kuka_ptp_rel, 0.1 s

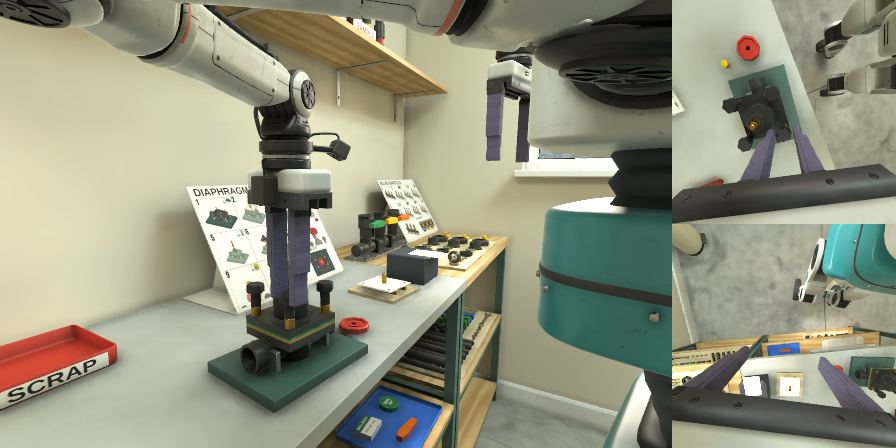R joints 132 65 -97 121 -59 107 -121, 322 -280 1150, 0 0 -100, 0 100 0, 128. L joints 98 48 -100 115 93 -84 155, 411 197 953, 0 0 -100, -100 0 0, 34. Torso joints 389. Base. Camera 11 480 1113, 73 -67 -13, -68 -73 0

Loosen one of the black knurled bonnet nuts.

L: PTP_REL {A1 -0.33, A2 -0.41, A3 0.42, A4 -0.33, A5 -0.08, A6 -0.65, A7 -10.27}
L: GRIP(38.9)
